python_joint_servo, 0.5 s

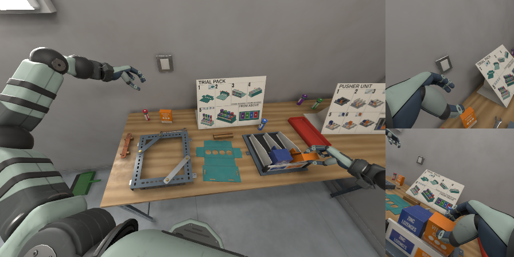R joints 79 84 86 81 15 -45 -81, 510 -407 141, 17 60 -78, 85 30 43, 23, tips 14 19 104, 20 55 105, 5 54 105, -9 36 47. L joints 115 69 92 79 59 -18 -58, 582 363 339, 21 -54 -82, -98 -6 -21, 39, tips 12 -14 105, 20 -65 105, 5 -66 105, -8 -34 55. Torso joints 765. Base. Camera 129 17 636, 64 15 -75, 23 -97 0
right.servo_j([1.371, 1.473, 1.508, 1.410, 0.254, -0.791, -1.422])
right.gripper.move(0.023)
right.move_thumb(0.014, 0.019, 0.104)
right.move_index(0.020, 0.055, 0.105)
right.move_middle(0.005, 0.054, 0.105)
right.move_ring(-0.009, 0.036, 0.047)
left.servo_j([2.007, 1.207, 1.603, 1.375, 1.022, -0.314, -1.007])
left.gripper.move(0.039)
left.move_thumb(0.012, -0.014, 0.105)
left.move_index(0.020, -0.065, 0.105)
left.move_middle(0.005, -0.066, 0.105)
left.move_ring(-0.008, -0.034, 0.055)
torso.move(0.765)
base.move(0.000, 0.000, 0.000)

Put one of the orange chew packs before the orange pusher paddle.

right.servo_j([1.589, 1.208, 1.522, 1.134, 0.938, -0.703, -1.596])
right.gripper.move(0.008)
right.move_thumb(0.013, 0.037, 0.099)
right.move_index(0.019, 0.046, 0.103)
right.move_middle(0.005, 0.046, 0.101)
right.move_ring(-0.009, 0.035, 0.047)
left.servo_j([2.006, 1.213, 1.605, 1.383, 1.021, -0.313, -1.004])
left.move_index(0.020, -0.064, 0.105)
left.move_middle(0.005, -0.066, 0.106)
torso.move(0.766)
